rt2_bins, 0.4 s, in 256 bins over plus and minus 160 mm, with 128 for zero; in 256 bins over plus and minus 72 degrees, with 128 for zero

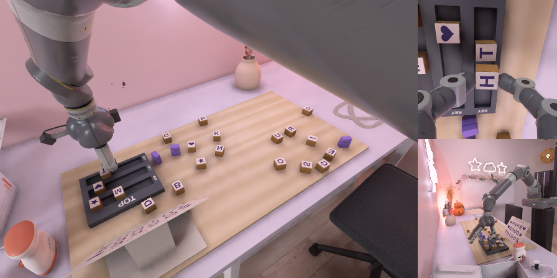R 760 189 77, 14 -1 -99, 98 -13 14, 24, tips 0 -25 176, 30 108 169, 0 22 178, -30 108 170. Base. Camera 244 214 510, 61 -44 -66, -62 -78 -5

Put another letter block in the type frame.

0 128 126 125 127 129 130 240 128 128 128 128 128 128 128 128 128 128 128 128 128 128 128
